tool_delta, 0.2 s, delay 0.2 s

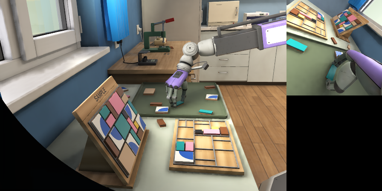R 134 404 1041, 0 100 0, -71 0 -71, 47, tips 15 16 122, 23 79 123, 7 78 123, -8 31 76, -18 32 67. Base. Camera 1205, -1 33 94, 100 4 0

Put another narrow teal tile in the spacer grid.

R501500485500500500484t500511498i500494500m499491498r500498494l502499494 B500500500
